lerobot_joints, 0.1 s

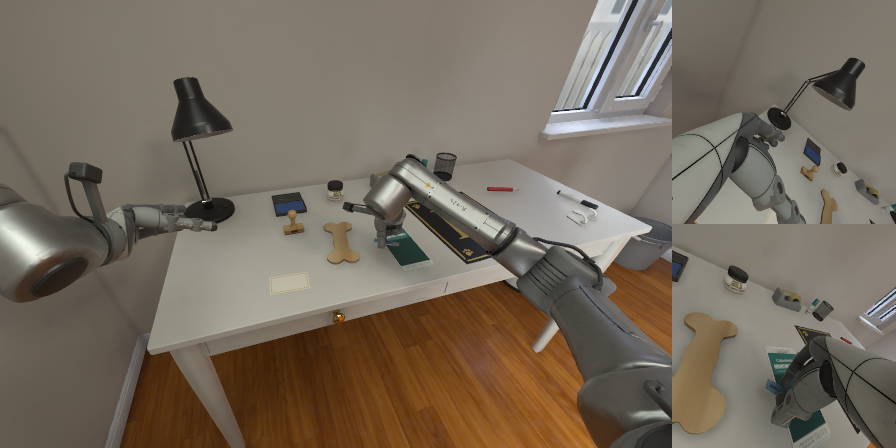R joints 47 51 -29 93 -151 97 -112, 699 -337 47, 4 -2 -100, 76 -65 4, 2, tips 17 37 123, 19 64 124, 7 47 74, -11 44 65. L joints 49 51 -20 125 -137 80 -54, 621 97 259, 45 -80 -40, -79 -56 24, 104, tips 9 10 133, 25 -112 135, 6 -113 135, -11 -113 131. Torso joints 584. Camera 140 -26 540, 79 -24 -57, -29 -96 0
{"right_j1.pos": 47.4, "right_j2.pos": 51.0, "right_j3.pos": -29.2, "right_j4.pos": 93.5, "right_j5.pos": -150.8, "right_j6.pos": 97.1, "right_j7.pos": -112.2, "right_grip.pos": 2, "right_thumb_x.pos": 17.5, "right_thumb_y.pos": 37.4, "right_thumb_z.pos": 122.6, "right_index_x.pos": 19.1, "right_index_y.pos": 63.9, "right_index_z.pos": 124.2, "right_middle_x.pos": 7.0, "right_middle_y.pos": 46.9, "right_middle_z.pos": 73.6, "right_ring_x.pos": -10.8, "right_ring_y.pos": 44.4, "right_ring_z.pos": 65.3, "left_j1.pos": 48.8, "left_j2.pos": 50.6, "left_j3.pos": -20.1, "left_j4.pos": 125.0, "left_j5.pos": -136.6, "left_j6.pos": 79.6, "left_j7.pos": -53.7, "left_grip.pos": 100, "left_thumb_x.pos": 8.8, "left_thumb_y.pos": 9.9, "left_thumb_z.pos": 133.1, "left_index_x.pos": 24.9, "left_index_y.pos": -112.5, "left_index_z.pos": 134.8, "left_middle_x.pos": 6.5, "left_middle_y.pos": -112.5, "left_middle_z.pos": 135.3, "left_ring_x.pos": -11.4, "left_ring_y.pos": -113.2, "left_ring_z.pos": 131.3, "t1.pos": 583.5}

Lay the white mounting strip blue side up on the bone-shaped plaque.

{"right_j1.pos": 55.0, "right_j2.pos": 48.4, "right_j3.pos": -37.2, "right_j4.pos": 87.4, "right_j5.pos": -150.9, "right_j6.pos": 102.0, "right_j7.pos": -101.7, "right_grip.pos": 0, "right_thumb_x.pos": 17.4, "right_thumb_y.pos": 39.7, "right_thumb_z.pos": 121.0, "right_index_x.pos": 19.6, "right_index_y.pos": 60.3, "right_index_z.pos": 122.7, "right_middle_x.pos": 7.0, "right_middle_y.pos": 46.9, "right_middle_z.pos": 73.6, "right_ring_x.pos": -10.8, "right_ring_y.pos": 44.4, "right_ring_z.pos": 65.2, "left_j1.pos": 48.8, "left_j2.pos": 50.6, "left_j3.pos": -20.1, "left_j4.pos": 125.0, "left_j5.pos": -136.5, "left_j6.pos": 79.6, "left_j7.pos": -53.7, "left_grip.pos": 100, "left_thumb_x.pos": 8.8, "left_thumb_y.pos": 9.9, "left_thumb_z.pos": 133.1, "left_index_x.pos": 24.9, "left_index_y.pos": -112.5, "left_index_z.pos": 134.8, "left_middle_x.pos": 6.5, "left_middle_y.pos": -112.5, "left_middle_z.pos": 135.3, "left_ring_x.pos": -11.4, "left_ring_y.pos": -113.2, "left_ring_z.pos": 131.3, "t1.pos": 583.2}
